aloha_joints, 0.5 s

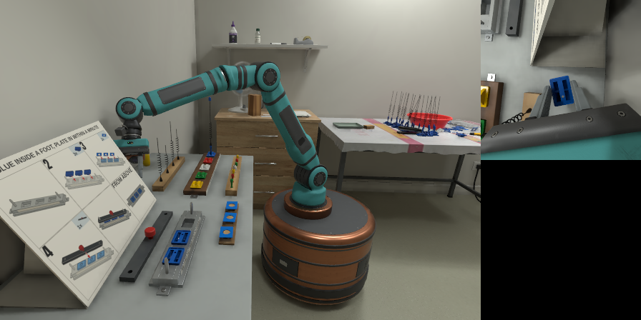R joints -27 28 79 29 69 93, 804 489 68, -11 45 -88, 97 24 0, 37. Base. Camera 445 1354 434, -1 -94 -33, -100 0 1
[-0.467, 0.486, 1.374, 0.509, 1.205, 1.631, 0.34, 0.000, 0.000, 0.000]

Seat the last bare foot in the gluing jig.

[-0.507, 0.386, 1.316, 0.452, 1.250, 1.875, 0.29, 0.000, 0.000, 0.000]
